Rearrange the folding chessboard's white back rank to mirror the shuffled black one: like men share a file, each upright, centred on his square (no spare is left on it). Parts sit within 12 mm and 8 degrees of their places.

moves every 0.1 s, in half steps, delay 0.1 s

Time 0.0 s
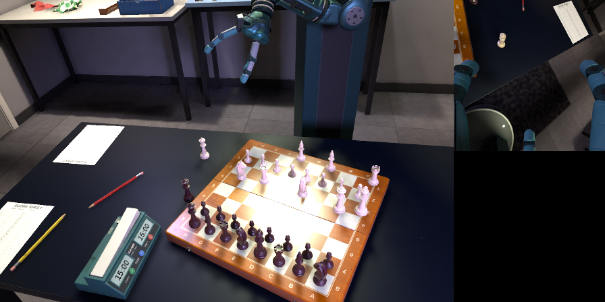C537 R496601486441580486468493594148t500416653i573542653m427542653e585581514

hold
R504500485499498498500t500506500i495497500m505497500
R510502460500494496500t500512500i490494500m510494500
R518504430499488494500t500511500i490494500m510494500
R524504407498484492500t500508500i491495500m509495500
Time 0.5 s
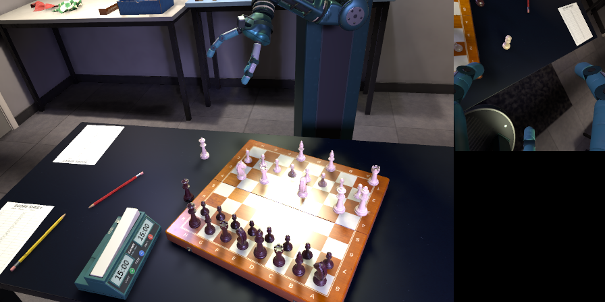C537 R498602478444581484464494593130t500427653i563537653m437537653e584581513

R527504394499482489500t500506500i491495500m509495500
R530506391498480487500t500505500i491495500m509495500
R528506391497480488500t500506500i491495500m509495500
R530506391497480488500t500507500i491495500m509495500
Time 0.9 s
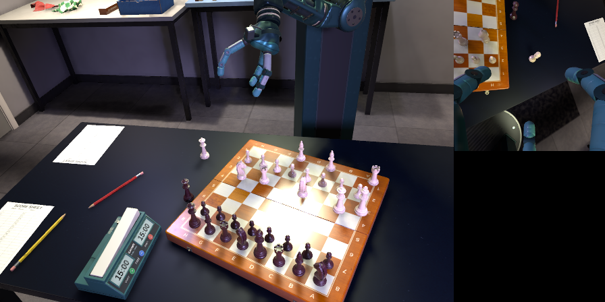C537 R504603456453585476452498587109t500434653i553530653m447530653e579580508

R528504391497482488500t500508500i490494500m510494500
R530504391498482487500t500508500i490494500m510494500
R528504391498480487500t500508500i490494500m510494500
R528506391497480488500t500508500i490494500m510494500
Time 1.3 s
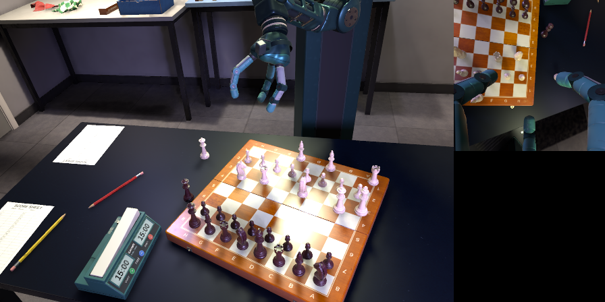C537 R510604436462588471442502582087t500443653i542524653m458524653e574578502

R523504405498484490500t500508500i489494500m511494500
R519502424497486493500t500510500i489494500m511494500
R512500455t500512500i489494500m511494500
R507500481499496498500t500512500i495497500m505497500
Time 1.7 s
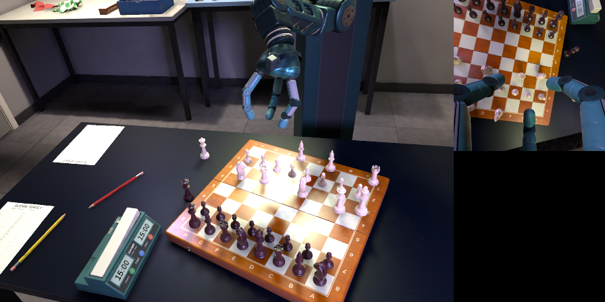C537 R515605417472590466434507574056t500457653i528516653m472516653e567573491

R501500497t500513499i495497499m505497499
Rt500513499
Rt500503499i493496498m506496498
Rt500501500i499499500m501499500
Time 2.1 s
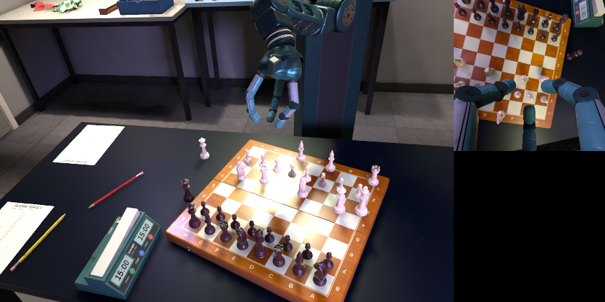C537 R515605416472590466433507574038t500471652i523513652m477513652e567573491

R500502500t500501500
R500512500t500504499i498499499m502499499e501512502
R501528502t500502500i501500500m499500500e500530500
R501542502i498499500m502499500e501544502
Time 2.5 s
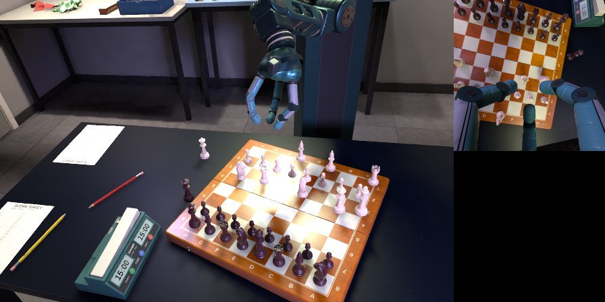C537 R515607416472590466433507574035t500472652i521512652m479512652e567574491

R500548500t500501500i497498500m503498500e501546502
R499546498t500500501i500500501m500500501e500544500
R500536500t500501501i502501501m498501501e500540500
Re500524500
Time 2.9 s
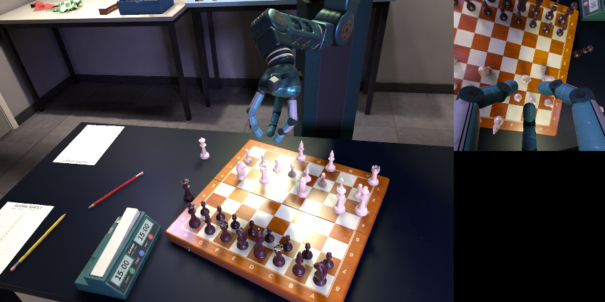C537 R515617416472590466433507574034t500473653i521512652m479512652e567585491

R500502500t500501500i502501500m498501500
hold
hold
hold
R496526495
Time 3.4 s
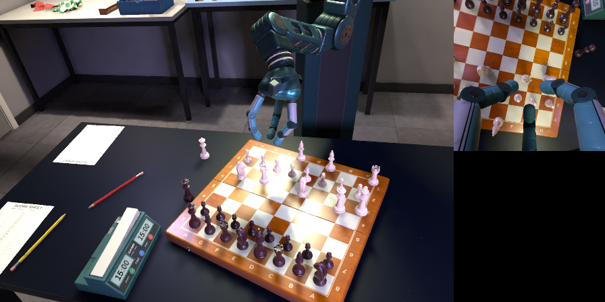C537 R515617416472590466433507574036t500474653i523513652m477513652e567586491

R494550492
R492562488
R493556490
R495534494
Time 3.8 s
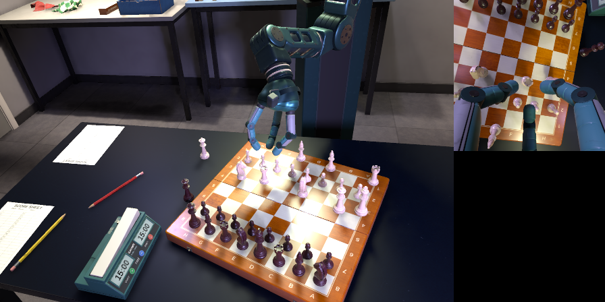C537 R513627415472590466433507574036t500474653i523513652m477513652e567586490

R497512499497500499500
R500500500
R501500502500500500500
hold
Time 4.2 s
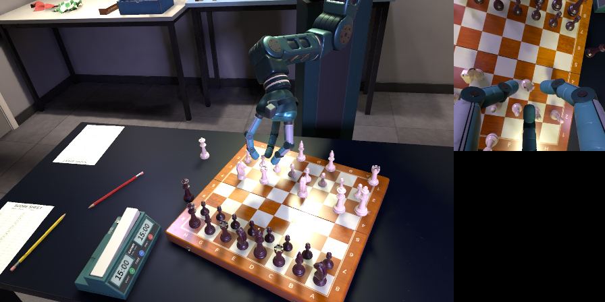C537 R513630414473590465433508574036t500474653i523513652m477513652e566586490

hold
R497516495
R494530492
R491534491
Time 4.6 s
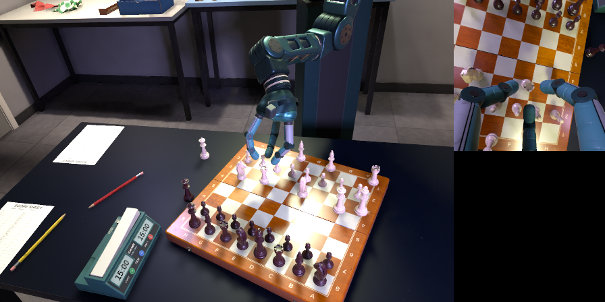C537 R512632414472590466433508574036t500474653i523513652m477513652e566585490

R494528492t500504500i498499500m502499500
R495520494t500509500i493496500m507496500
R497512495t500512500i490494500m510494500
R499506498t500503499i497498499m503498499
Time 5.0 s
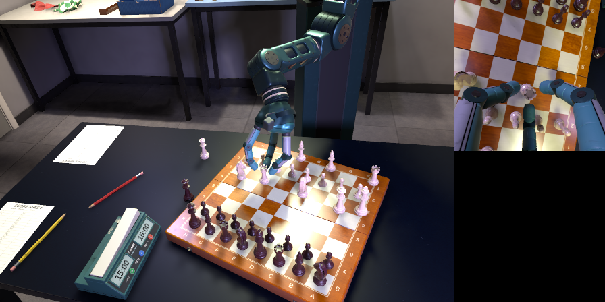C537 R511637412472590466433508574026t500480653i519511653m481511653e565584488

Rt500504498i495497498m505497498
Rt500503500i496498500m504498500
Rt500503499i497498499m503498499
Rt500503499i497498498m503498498
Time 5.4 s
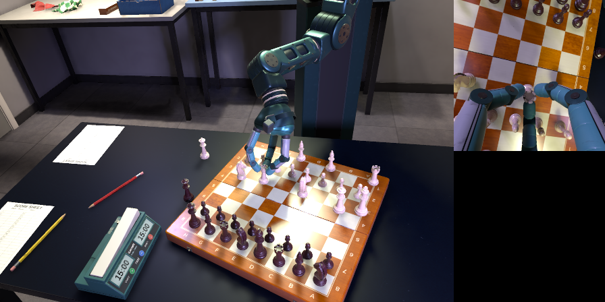C537 R511638412472590466433508574016t500484653i514508653m485508653e565584488

hold
hold
hold
R501474502
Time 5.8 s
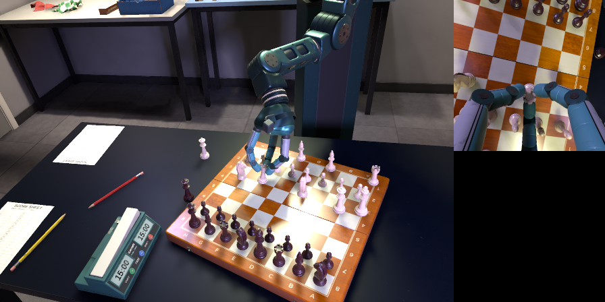C537 R511638412472590466433508574015t500485652i514508651m486508651e565584488

R505450506503502496500
R522436527509504491500
R539442550517508485500
R554464572520510482500
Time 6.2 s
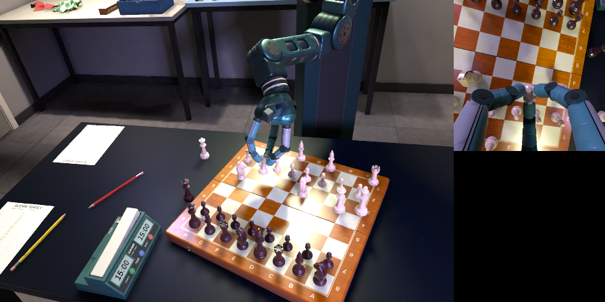C537 R513630414474591468434508575015t500485652i514508651m486508651e565585489

R560494576522510481500
R550520563519508484500
R532530540515506489500
R513524518
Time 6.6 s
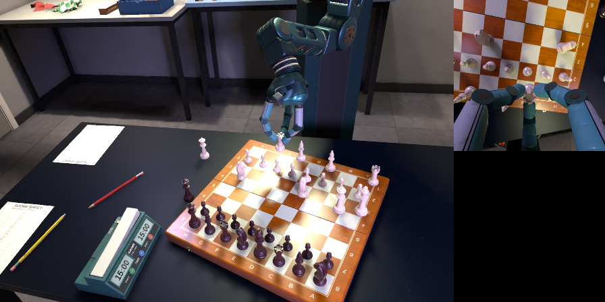C537 R525628429485597484441504580015t500485652i514508651m486508651e572589495

R504510505503500496500
R500502500502500499500
hold
hold
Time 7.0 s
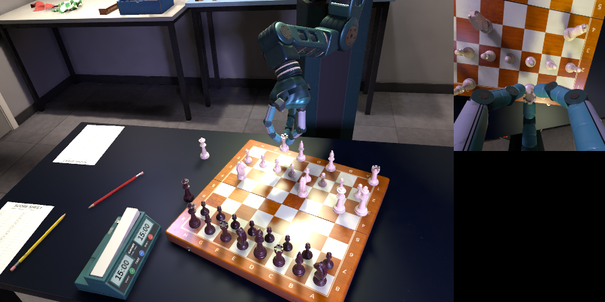C537 R526630431487598486441503581015t500485652i514508651m486508651e572589495

R500514500491500500500
R499526498480500500500
R499532503476500500500
R500528504476500500500t500502499i498499500m502499500
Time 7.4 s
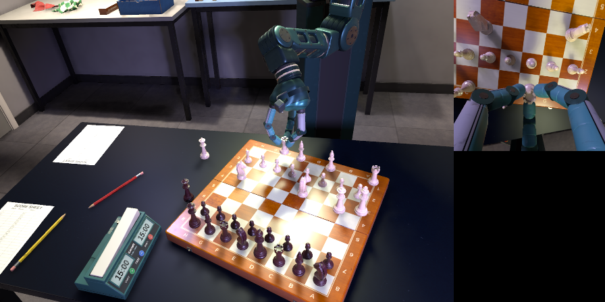C537 R526632430487597480441508581015t500485652i514508651m486508651e573590497

R500522504485500501500t500501500i499500500m501500500
R501516502494500501500t500499500i501500500m499500500
R500508500t500498500
R500506500t500498500i502501500m498501500
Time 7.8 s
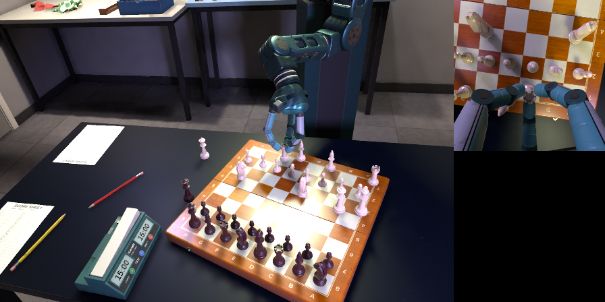C537 R526637431486594469441517579017t500484652i515508652m485509652e576591501

Rt500497500i502501500m498501500
Rt500493500i505503500m495503500
hold
Ri504502500
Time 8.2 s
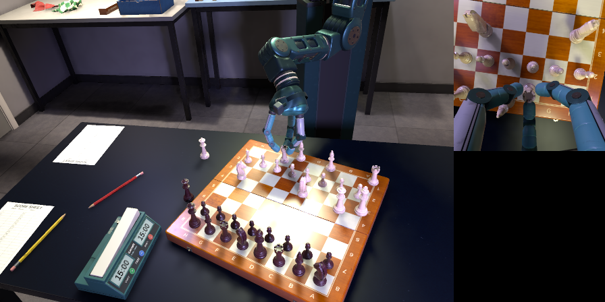C537 R526638431486594469441517579023t500480652i517510652m483510652e576591501

R502496499t500498500i502501501m498501501
R504480500i502501501
R510466502500502500500t500501500i501500500
R520462504499514503500t500501500
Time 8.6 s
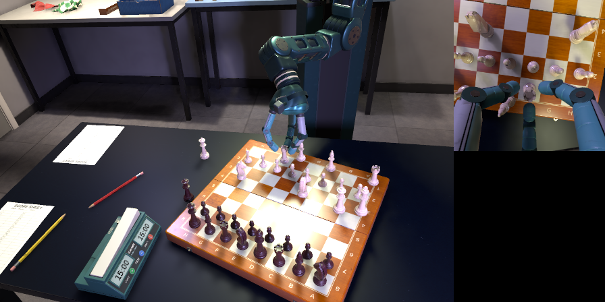C537 R526635431486594469441517579032t500475652i521512652m479512653e577591502

R534470506498526505500
R544480508496532506500
R548488508496534506500
R545494507496532506500
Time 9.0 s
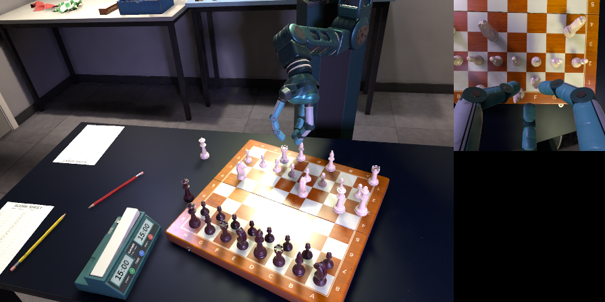C537 R533630432478593471456517588032t500476652i521512652m479512653e588593508

R540496505496528506500
R524500504498518505500
hold
R500500500
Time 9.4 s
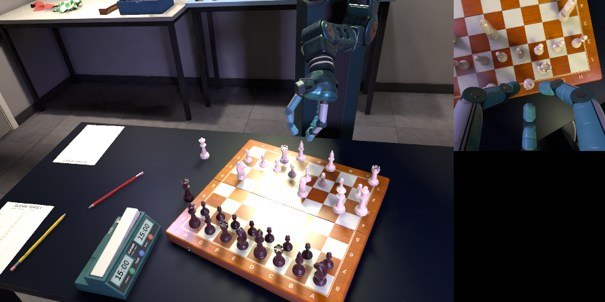C537 R540629433469592474471517594032t500476652i521512652m479512653e594594514

hold
R500502500
R496516497
R493532494
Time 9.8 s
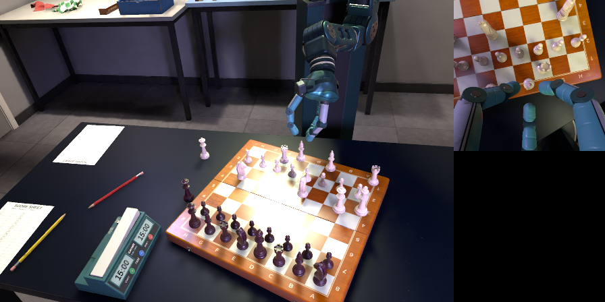C537 R539629433469592474471517594032t500476652i521512652m479512653e594594514

R489536492
R491532491t500502501i499499501m503498500
R495524494t500508501i494496501m508495500
R496516497t500512500i490494500m511494500
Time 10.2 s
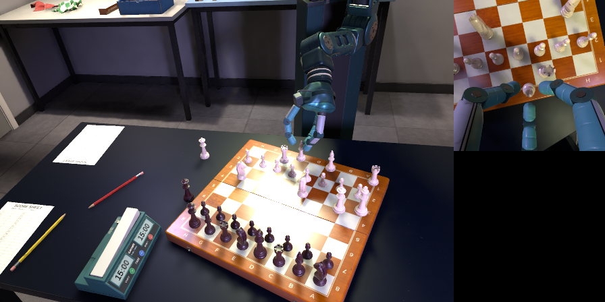C537 R538637431470592474471517594027t500479653i520511653m482511653e593594513

Rt500504499i494496499m505497499
Rt500505498i494497497m506497497
Rt500503500i498499500m503498500
Ri497498501m503498501
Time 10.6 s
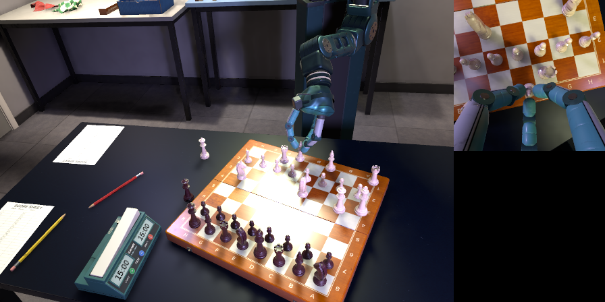C537 R537638431469592474471517594009t500487652i512507651m490506651e593594513

Rt500500499i499499500m500500499
Rt500501498i496498497m502499497
Rt500504498i494497497m504498498
hold
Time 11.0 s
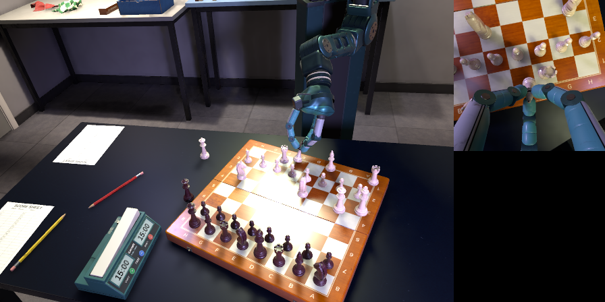C537 R537638431469592474470517594006t500488651i510506651m491505651e593594513

Ri496498499
hold
hold
R500480500
R499456498501500497500
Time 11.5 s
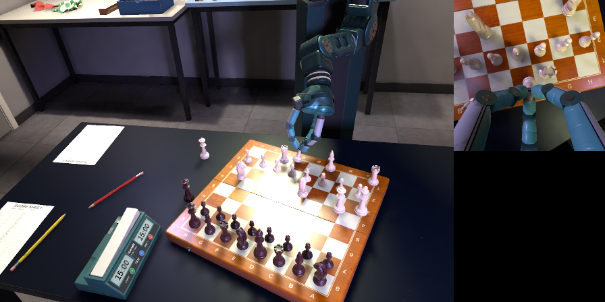C537 R537637431469592474470517594006t500488652i510506652m492505651e593594513

R490430498506500490500
R477420502516500482500
R447438510520500477500
R419470516520502477500
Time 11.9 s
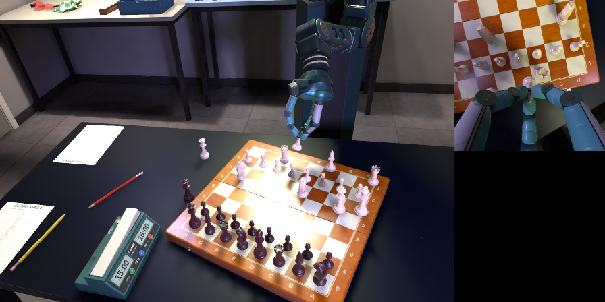C537 R535623432477595480471513595006t500488652i510506652m492505652e583592504

R407504520520502477500
R417524517520500477500
R448538511516500482500
R478542506512500488500
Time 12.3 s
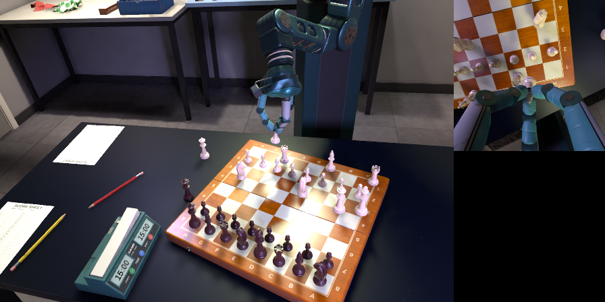C537 R519624435491599492473505596006t500488652i510506652m492505652e570588496

R498530501
hold
R502500499500500500500
hold
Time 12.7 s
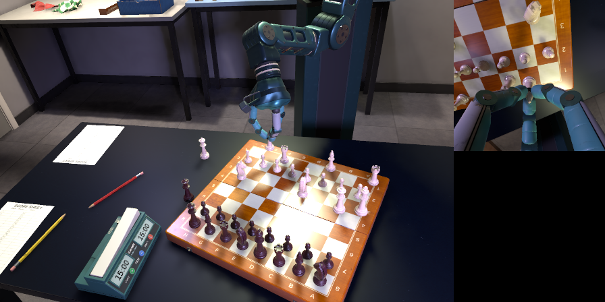C537 R517630436497600497474502596006t500488652i510506652m492505652e566586493

hold
R501516502501500502500
R501530502
R504534503
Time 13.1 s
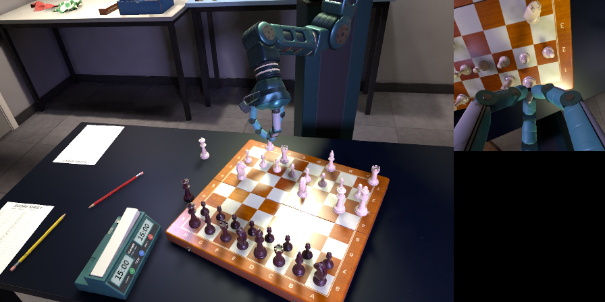C537 R517632436497600498473501596006t500488652i510506652m492505652e566587494

R501526502t500502500
R500518500t500501500i499499500m501499500
R499512498t500499500i501500500m499500500
R500506500i501501500m499501500
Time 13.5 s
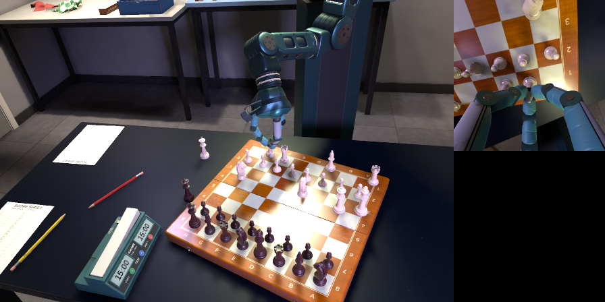C537 R517637437497600498474501596006t500488653i511506653m491505652e567587494

R500504500t500498500i502501500m498501500
Rt500497500i502501500m497502500
Rt500494500i505503500m494503500
Rt500494500i507504500m493504501
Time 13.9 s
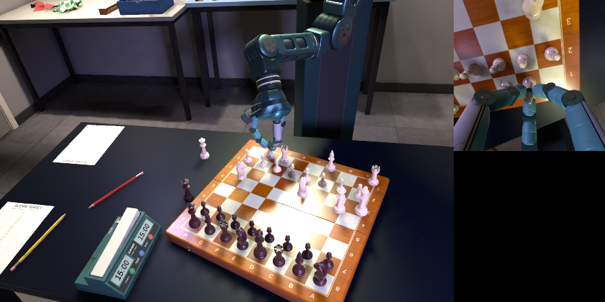C537 R517638437497600498473501596011t500486653i512507652m489506652e567587494

Rt500495500i505503500
Rm496502500
Rm498501500
hold
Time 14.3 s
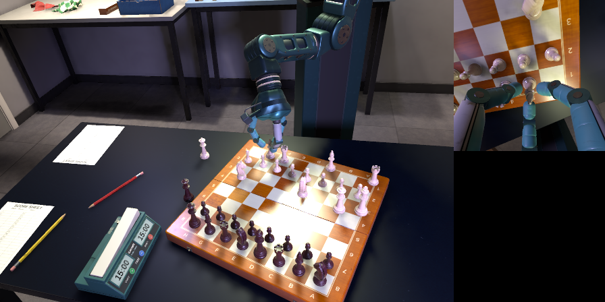C537 R517638436497600498473501596025t500479652i518511652m483510652e567587494

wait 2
R500476500499498503500
R499454498498496505500t500497500i502501500m497502500
R490442487495488513500t500493500i506504500m493504500
R476450474493482523500
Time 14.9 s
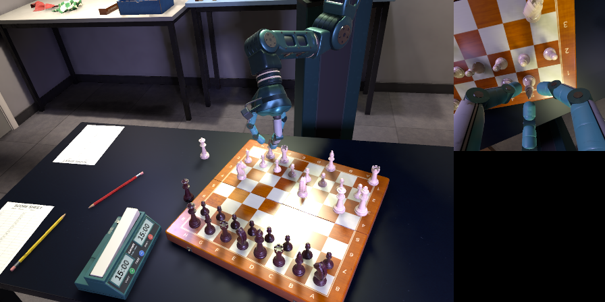C537 R517632436494600497471501596028t500477652i519511652m481511652e567587494

R461468459491478528500
R452490450490476529500
R447500445490476529500
R449506449490476529500
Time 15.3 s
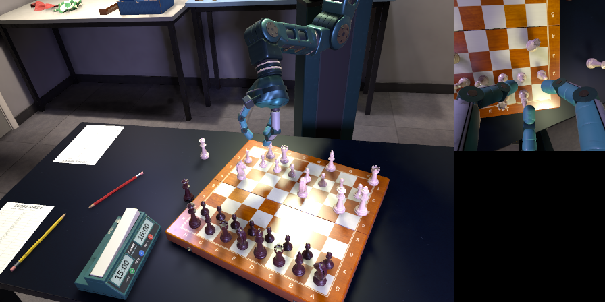C537 R508627427476596488456500590040t500472652i524514652m475514652e564585490

R458516458490478527500
R468524471492482521500
R483518484495490513500
hold
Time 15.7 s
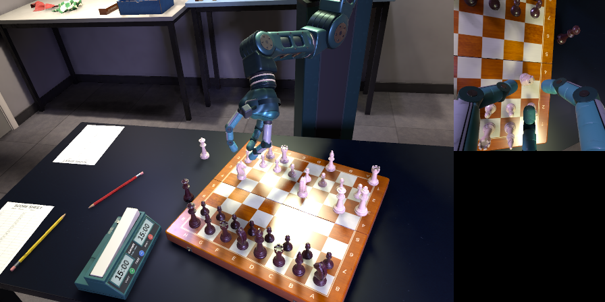C537 R499630419462590479444496583040t500472652i524514652m475514652e562583488

R500502500
hold
R498502501
R495516498
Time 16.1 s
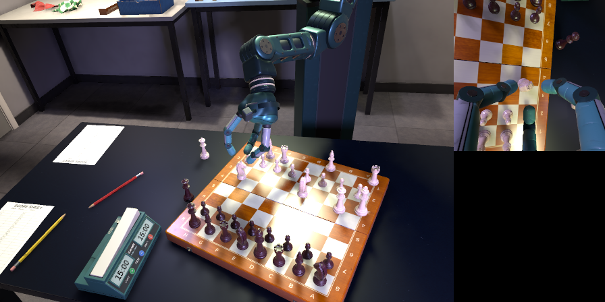C537 R499630419461590478444496583040t500472652i524514652m475514652e562583488

R490530494
R490536494
R490532494t500503500i498499500m502499500
R494522496t500508500i493496500m507496500
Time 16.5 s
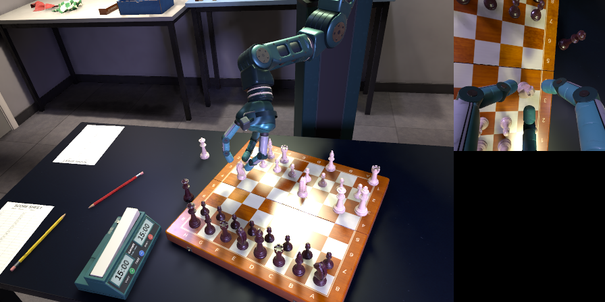C537 R497637418461590478444496583039t500473652i524514652m476514652e560582487

R496514497t500512500i490494500m510494500
Rt500512500i489494500m510494500
R500502500t500502499i497498499m502499499
Rt500504499i495497498m505497498
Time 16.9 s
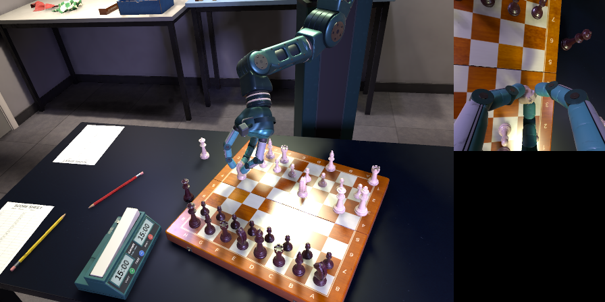C537 R496639417461590478444496583017t500485653i514508653m485509652e560582486

R500502500500498500500
Rt500504499
hold
hold
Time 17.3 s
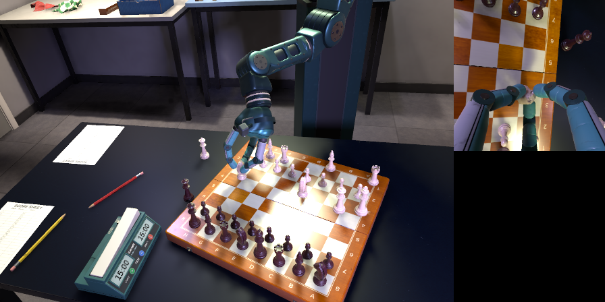C537 R496639417461589478443496582014t500486652i513508652m486508652e560581486

R503480501
R505456502501500497500
R520436504506498493500
R541432507509496487500
